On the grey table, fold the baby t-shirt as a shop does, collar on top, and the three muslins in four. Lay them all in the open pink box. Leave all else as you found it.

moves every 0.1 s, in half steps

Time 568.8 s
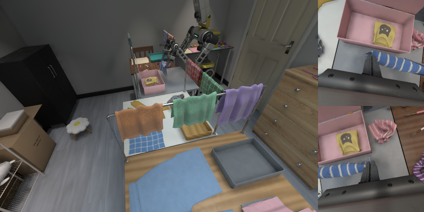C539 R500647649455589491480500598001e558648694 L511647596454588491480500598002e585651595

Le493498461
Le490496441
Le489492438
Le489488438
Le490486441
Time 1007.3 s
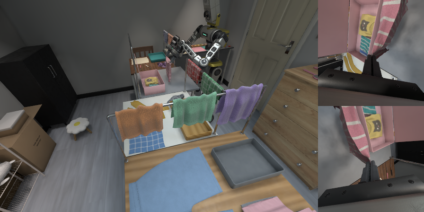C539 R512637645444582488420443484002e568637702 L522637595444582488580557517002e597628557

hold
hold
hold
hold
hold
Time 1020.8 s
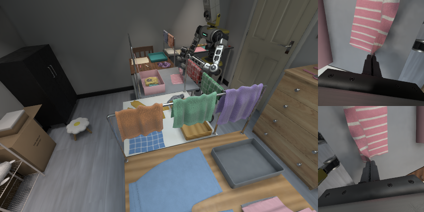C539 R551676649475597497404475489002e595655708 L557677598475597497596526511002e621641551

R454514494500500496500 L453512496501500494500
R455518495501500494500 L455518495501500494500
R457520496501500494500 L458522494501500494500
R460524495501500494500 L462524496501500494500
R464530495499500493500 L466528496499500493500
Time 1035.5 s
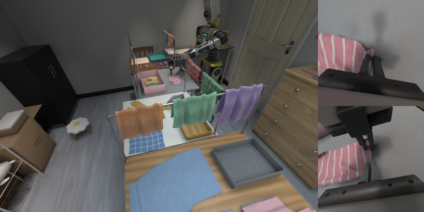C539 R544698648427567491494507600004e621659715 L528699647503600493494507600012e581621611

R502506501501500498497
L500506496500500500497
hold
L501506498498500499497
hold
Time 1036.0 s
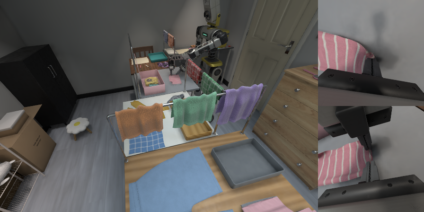C539 R544698648427567491494507600002e621659715 L528699647503600493494507600002e581621611

R504506502501500498508 L499506497500500500500
hold
hold
L501506498500500500508
R502506501499500497504 L501506498500500500504
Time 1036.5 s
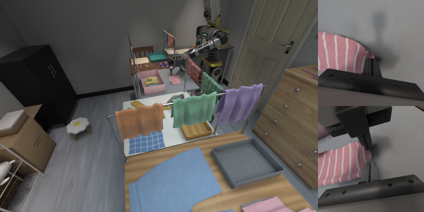C539 R544698648426567491494507600002e621659715 L528699647502600493494507600002e581621610

hold
hold
hold
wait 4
R504498502 L499498497e495494493
R504490500504498497500 L500490496
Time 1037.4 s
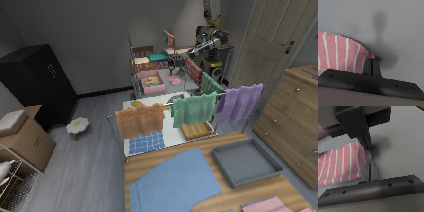C539 R544697648427568491494507600002e621659715 L528699647503600493494507600002e581621609

R504480497 L500480496502500501500
R503474495e492498498 L500472496504500502500
R502472496 L498470495
R502472496502500501500 L498470495502500501500
R502476496 L500474496502500501500
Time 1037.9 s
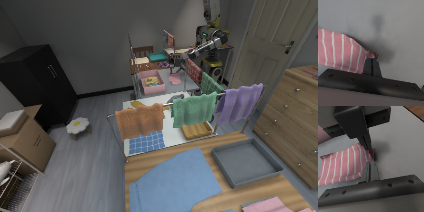C539 R544690647427568491494506600002e620659715 L528692646502600496494504600002e579620602

R502482496 L499480497502500501500
R500490500 L497488496
hold
hold
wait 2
L499500502502500501535
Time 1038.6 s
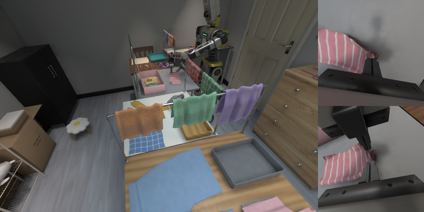C539 R544688647427568492494506600002e619659714 L528690645502600496494504600002e578619599

hold
hold
R500500500
hold
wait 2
L500500500498498499500
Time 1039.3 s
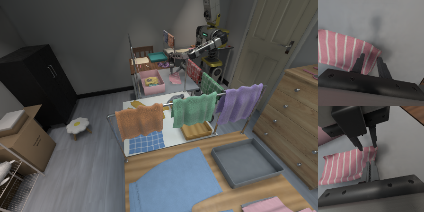C539 R544688647427568492494506600002e620659714 L528690646502600497494503600037e578619599

R500500500500500504500 L500502504498496499500
R500500500500502509500 L499502511497494501500
R500502500499502511500e495498511 L500502513497492501500
R500502500501500512500 L502504514498490499500
R499502502500500513500e490498515 L503510513498486499500
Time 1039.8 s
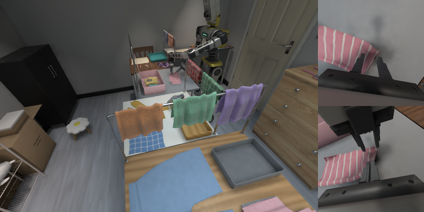C539 R544688647422562492494505600002e619658716 L528690648502600495487505599037e579619603

R502502501499500511500 L504516511500486500500
R499504502499500506500 L503522508501492498500
L503524504501496498500
R499504502 L504526502
L502524501
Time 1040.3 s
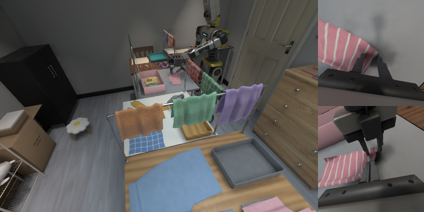C539 R544689647419558492494506600002e619658717 L529696650504600496480505598037e580620609

R502504501 L501518498
R502502501 L500510500
R500500500
hold
hold
hold
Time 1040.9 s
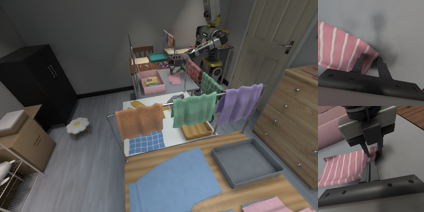C539 R544690647419558492494505600002e619658718 L529699650504600496480505598037e581621610

L500500496500500500497
L501502494500500500496
L501502494
L502500496500500500497
L502500496
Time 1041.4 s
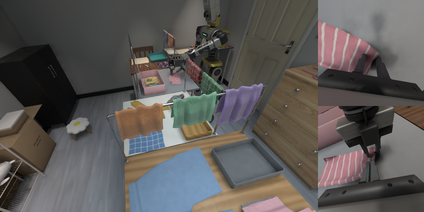C539 R544690647419558492494506600002e619658718 L529699649504600496480505598030e581621609

L501500494500500500497
L501500494
L500500496500500500497
L500500496
L500500496500500500497
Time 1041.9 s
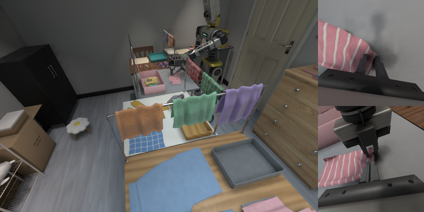C539 R544690647419558492494506600002e619658718 L530699647504600495480505598024e581622606

L502500496
L501500498500500500497
hold
L500500500500500500497
hold
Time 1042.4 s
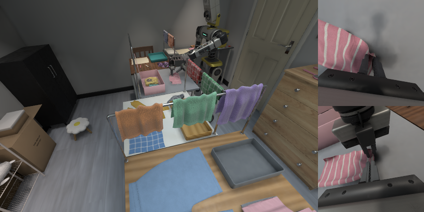C539 R544690647419558492494506600002e619658718 L530699647504600495480505598015e581622606

L500500500500500500497
hold
L500500500500500500497
hold
L500502500500500500497
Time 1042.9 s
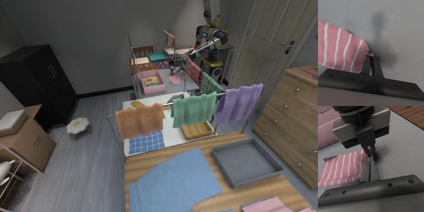C539 R544690647419558492494506600002e619658718 L530699647504600495480505598008e581622606

hold
hold
L500500500500500500497
hold
hold
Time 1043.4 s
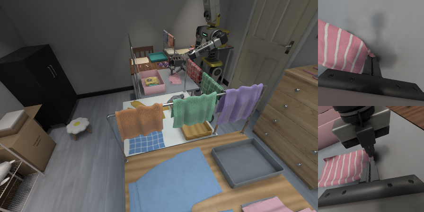C539 R544690647419558492494506600002e619658718 L530699647504600495480505598002e581622606

L500500500500500500504
hold
hold
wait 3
R501498498 L501496498
R501496498 L500488496
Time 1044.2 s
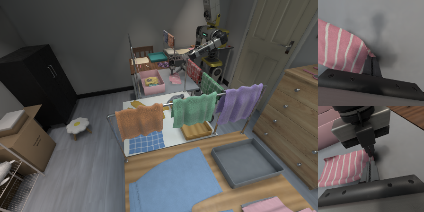C539 R544689647419558492494506600002e619658717 L530698647503600495480505598002e581622605

R501494494502500501500e489498499 L500480496502502501500
R501492494e483498498 L501476494502504501500
R501492494e488500496 L500474491503504499500
R502492492501500498500 L500474491503504499500
R502490492 L502474492502504501500
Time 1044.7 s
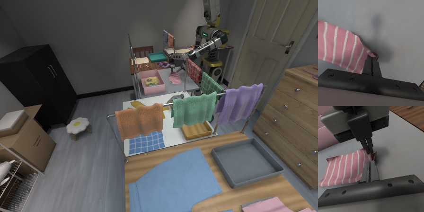C539 R545687645419558493494504600002e616658716 L530691645503600497483503599002e580621598

R501490494501500498500 L502474492502502501500e494488472
R500492496 L501478494503502499500
R500496496 L500486496
L501494498
L500498500
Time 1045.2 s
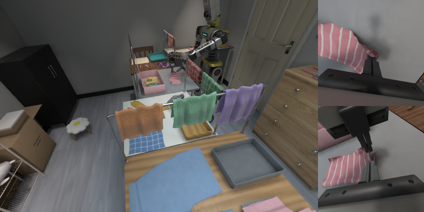C539 R545686644419559493494504600002e616658715 L530687643503600499484502599002e578619594

hold
hold
R500494496503500499500 L500494496502502501500
R501488489 L500488491
R501480480503500499500e480500486 L501480480503502499500
R502474474504500497500e465500480 L501474471504504500500
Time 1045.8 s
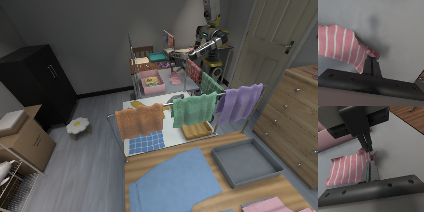C539 R545682641420559494494502600002e614659713 L530684640502600500486500599002e578619590

R501474467504500497500e472500468 L502472465506504501500
R502476461504500497500e482500460 L501474462507504499500
R503478459504500497500e479498458 L502478461507504499500
R504482457504500497500e477496457 L504482457505506498500
R502486456505500498500e472494457 L503486454506506496500
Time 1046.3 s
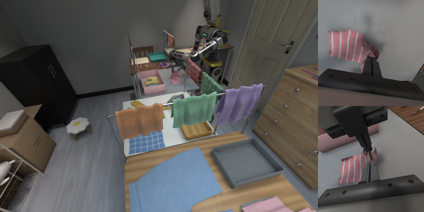C539 R546676630421561496494499600002e607658702 L531678629503600507491494599002e580618576

R503490454e467490459 L501490453508506497500
R502494452503500499500e467488459 L503494454507506499500
R503498454503500499500e475488456 L503498454507504499500
R504502457505500498500e478488460 L503504454507502499500
R503506459504498500500e474484462 L502508461507502499500
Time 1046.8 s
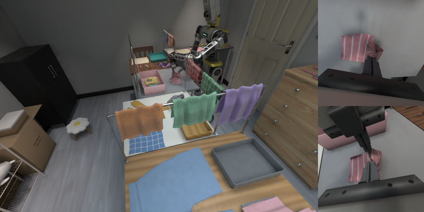C539 R547676617421562499494495600002e600655690 L532677617504599514494487599002e585618564

R500506469e478486473 L501506471506502501500
R500506482503500499500e484490483 L500504482
L500504491
R501500498
L500500500
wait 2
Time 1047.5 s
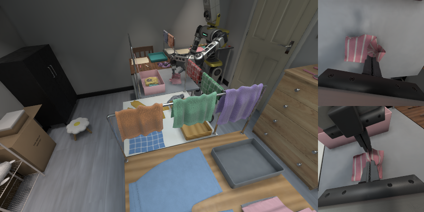C539 R547677614421562500494493600002e596653685 L532678613504599516495485599002e587618561

Le506516505
Le513534513
Le517540520
Le515540523
Le516538526
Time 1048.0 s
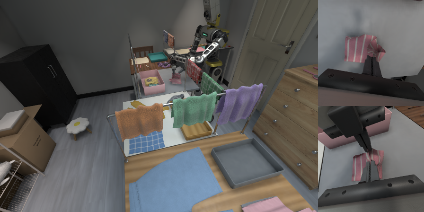C539 R547677614421562500494493600002e596653685 L532678613504599516495484599002e590626565

Le515536528
Le514534530
L500500500500500500500
Le504508509
hold
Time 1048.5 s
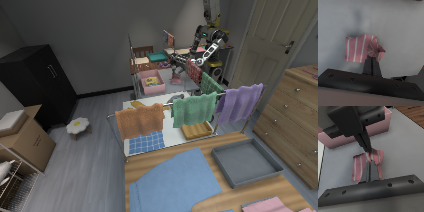C539 R547677614421562500494493600002e596653685 L532678613504599516495484599002e593633571

hold
hold
R499502493500498500500 L501502494
R501506485500496500500e488494492 L500506487503502499500
R502512474501494498500e485490486 L501510476507502499500
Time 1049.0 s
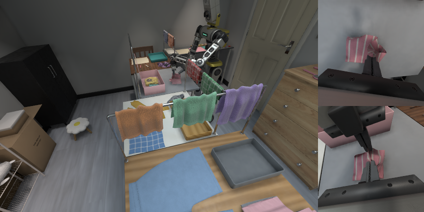C539 R547678612421562498492493599002e595652685 L532679611505598517496483598002e593633570

R501516467504490497500e483488480 L500514469507502499500
R504518466504490496500e486488479 L499518466506502501500
R504520466504490496500e486486479 L500522469506502501500
R503522468504490496500e483484480 L500522469509502500500
R503524472506490496500e489488481 L501524471509502500500
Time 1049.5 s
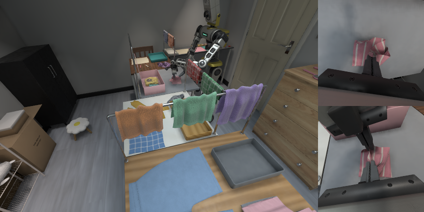C539 R547683603424564494483489598002e591648679 L532684602505597524498476597002e597634565

R502528474506490496500e497492483 L500528473506502501500
R504528475506490496500 L501528476506502501500
R503524481505492498500 L500522482506502501500
R502516487503494499500 L499516488504500500500
R502508496 L498508495503500499500
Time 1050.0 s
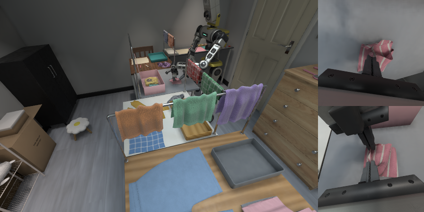C539 R548689598425566492476485596002e591647674 L533691597505595529499471596002e600636563

hold
R502502501501500498500 L500498500
hold
R500500500
hold
R502502496 L499502497
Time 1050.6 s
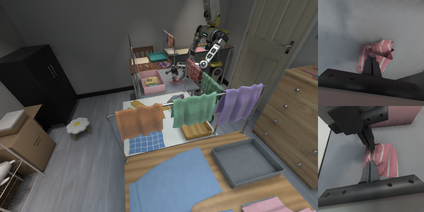C539 R548690598426566492476484596002e591647674 L533691597505595530499470596002e600636563

R503504490501500498500 L500504491497500501500
R504508488 L501508489496500500500
R503510490499500497500e495490488 L501510489496500500500
R504512493e489490490 L499512493496500500500
R502514496501500498500e493492492 L500512496493500501500
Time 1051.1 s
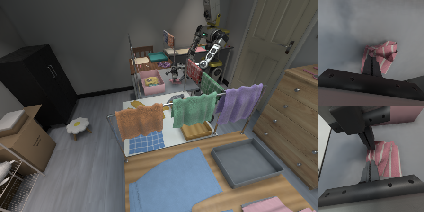C539 R548692595426567492476485596002e591645671 L533694595505597526499474597002e600636563

R501514498 L499512497
R501510498 L498508499496500500500
L500504500
hold
hold
R502500496498500499523 L500500496498500499523
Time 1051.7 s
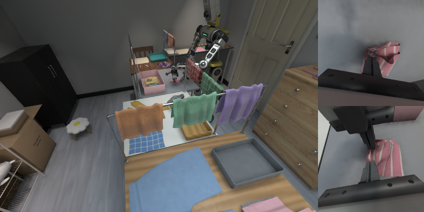C539 R548694595426567492476484596002e591644670 L533695595505597523499477597002e600636564

R501502494496498498500 L499500493496500500500
R500500491496498498500 L500500491496500500500
R500500491496498500500 L501502489496500500500
R500498491494498499500 L501500489496500500500
R501500494 L500500491496500500500
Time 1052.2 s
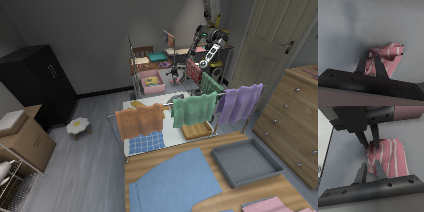C539 R549694593427568488474489596025e591644670 L533695592505598519499481598025e600635563

R500500496498500499500
hold
hold
hold
R500500500498500499500 L501500498
R500500496 L500502496497500501500
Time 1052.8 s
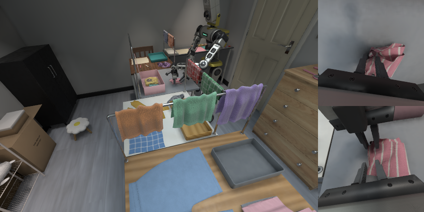C539 R549694592428568487474490596025e591644670 L533695591505598518499482598025e600635563

R501502494494500499500 L501502494496500500500
R501502489490500497500 L501502489494500499500
R502502487490500497500 L500502487491498500500
R501500485487500498500 L499500484487498500500
R499492484484500496500 L498492481484496501500
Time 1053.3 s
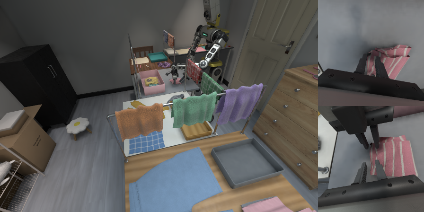C539 R549694589429568481474499596025e592644670 L533696588505599510498490599025e599635562

R498482486485500495500 L497482480482496500500
R499470493490500497500 L494472486485496499500
R499460502 L493462496490496502500
R501458512e483498516 L492458503495498506500
R502458519502500501500 L491460504495498506500
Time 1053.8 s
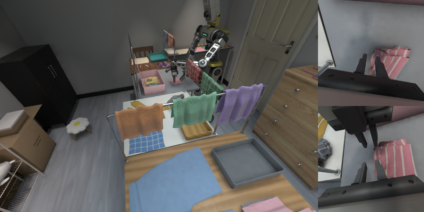C539 R549686588431568476474507596025e589645673 L531687586503600499495502600025e598632561

R501466521504500502500 L492464507497498505500
R499478524504500500500 L493470510497500505500
R499486529 L494476508497500505500
R498490535504502500500 L495480511500498504500
R497492541 L495480511500498504500
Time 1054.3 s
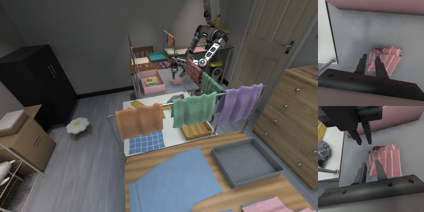C539 R549679596431569479474504596025e587646680 L530679588498600496493504600025e597631561

R495492545504502500500 L495482511498500504500
R494494546504504500500 L495486513498500504500
R494494546504504500500e489504535 L495488513498498504500
R494496546e488502537 L496490512
R494494544502502501500e490504538 L496492512500500504500
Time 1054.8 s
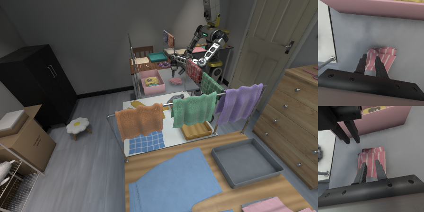C539 R548678609430569482476500597025e584648690 L528675591495600495492505600025e595630562

R492494543501502498500 L498494513
R491494540501502498500 L499496511499500502500
R491494540 L496498512
R491494540500502500500 L499498511499500502500
R491494540 L499498511498500504500
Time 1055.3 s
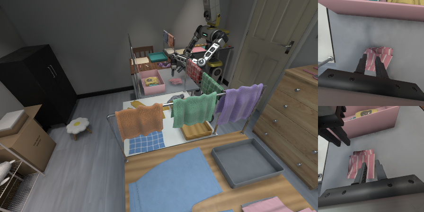C539 R545676620430570484478500597025e583649700 L528674594492599494492505600025e595631563

R491494540501502498500 L501498512
R491494540 L501498512
R490494538500502500500e494492535 L500498509
R490496533500502500500 L501498507499500502500
R490496529500502500500 L501500507
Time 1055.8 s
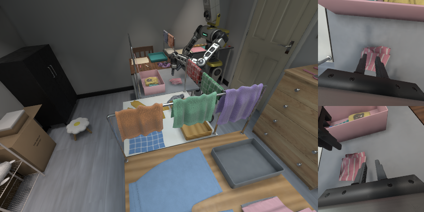C539 R542674631431570485479500598025e582647710 L528673597490599493492506599025e594631564

R493496523 L502500505
R493498519500502500500 L502500505
R495498513
R498500508
L500500500
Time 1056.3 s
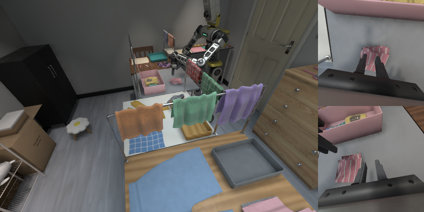C539 R541674635431571486480500598025e582647714 L528674598490599493492506599025e594631565

R500500500
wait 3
R496494498
R493488496499498497500e505504494
R489480495497496496500e515512492
R484474496497496496500e523516489
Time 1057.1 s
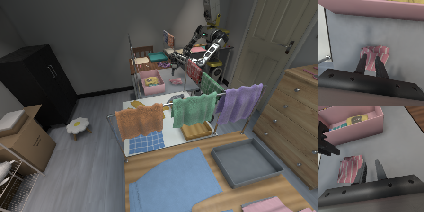C539 R539670634432572484478502598025e583648713 L528674598490599493492506599025e594631565

R478468504497496496500e529518488
R471466512497498496500e533520488
R467468521499498497500e537520485
R465472534499498497500e541520485
R465480547499500497500e545520487
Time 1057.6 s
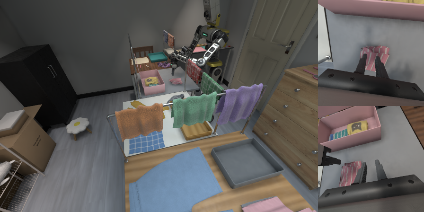C539 R530662641435574481476504597025e592653710 L528674598490599493492506599025e594631565

R466486559501502498500e545518487
R468492567503502499500e544516489
R474500570505502498500e541514489
R480506566505504498500e537510489
R488508559505504498500e531508491
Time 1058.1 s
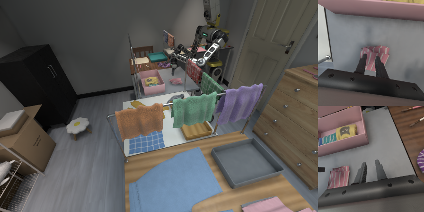C539 R523661659436576485479502598025e604657707 L528674598490599493492506599025e594631565

R494506548504504497500e523506494
R494506533503502499500e515504496
R497504514e508502497
hold
hold
R500500500
